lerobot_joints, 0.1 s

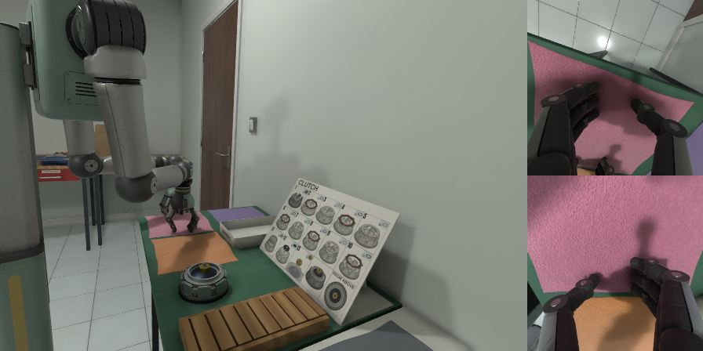R joints 6 -6 -45 81 3 -90 58, 383 80 19, 0 0 -100, 96 -27 0, 43, tips 0 -32 145, 23 30 146, 0 29 147, -23 30 146. L joints -2 -3 13 95 -41 -92 -152, 432 254 20, 1 -1 -100, 100 0 1, 45, tips 0 32 145, 23 -30 147, 0 -30 146, -23 -31 147. Torso joints 905. Base. Camera -93 -880 458, 68 71 -19, 73 -68 7
{"right_j1.pos": 6.2, "right_j2.pos": -6.4, "right_j3.pos": -45.4, "right_j4.pos": 81.2, "right_j5.pos": 3.4, "right_j6.pos": -90.3, "right_j7.pos": 57.8, "right_grip.pos": 34, "right_thumb_x.pos": 0.0, "right_thumb_y.pos": -31.6, "right_thumb_z.pos": 144.6, "right_index_x.pos": 23.0, "right_index_y.pos": 30.3, "right_index_z.pos": 146.3, "right_middle_x.pos": 0.0, "right_middle_y.pos": 29.4, "right_middle_z.pos": 146.7, "right_ring_x.pos": -23.0, "right_ring_y.pos": 30.3, "right_ring_z.pos": 146.3, "left_j1.pos": -2.5, "left_j2.pos": -2.5, "left_j3.pos": 13.2, "left_j4.pos": 94.9, "left_j5.pos": -41.0, "left_j6.pos": -92.1, "left_j7.pos": -152.3, "left_grip.pos": 36, "left_thumb_x.pos": 0.0, "left_thumb_y.pos": 32.2, "left_thumb_z.pos": 144.8, "left_index_x.pos": 23.0, "left_index_y.pos": -30.2, "left_index_z.pos": 146.6, "left_middle_x.pos": 0.0, "left_middle_y.pos": -30.5, "left_middle_z.pos": 146.5, "left_ring_x.pos": -23.0, "left_ring_y.pos": -30.6, "left_ring_z.pos": 146.8, "t1.pos": 905.2, "forward.pos": 0.0, "left.pos": 0.0, "turn_left.pos": 0.0}

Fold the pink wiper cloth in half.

{"right_j1.pos": 6.3, "right_j2.pos": -6.6, "right_j3.pos": -45.3, "right_j4.pos": 80.5, "right_j5.pos": 3.3, "right_j6.pos": -89.8, "right_j7.pos": 57.7, "right_grip.pos": 35, "right_thumb_x.pos": 0.0, "right_thumb_y.pos": -32.0, "right_thumb_z.pos": 144.7, "right_index_x.pos": 23.0, "right_index_y.pos": 30.7, "right_index_z.pos": 146.4, "right_middle_x.pos": 0.0, "right_middle_y.pos": 30.2, "right_middle_z.pos": 147.3, "right_ring_x.pos": -23.0, "right_ring_y.pos": 30.8, "right_ring_z.pos": 146.4, "left_j1.pos": -2.3, "left_j2.pos": -2.1, "left_j3.pos": 12.9, "left_j4.pos": 94.2, "left_j5.pos": -40.9, "left_j6.pos": -91.6, "left_j7.pos": -152.1, "left_grip.pos": 36, "left_thumb_x.pos": 0.0, "left_thumb_y.pos": 31.7, "left_thumb_z.pos": 144.7, "left_index_x.pos": 23.0, "left_index_y.pos": -30.5, "left_index_z.pos": 146.6, "left_middle_x.pos": 0.0, "left_middle_y.pos": -30.7, "left_middle_z.pos": 146.5, "left_ring_x.pos": -23.0, "left_ring_y.pos": -31.0, "left_ring_z.pos": 146.8, "t1.pos": 905.0, "forward.pos": 0.0, "left.pos": 0.0, "turn_left.pos": 0.0}
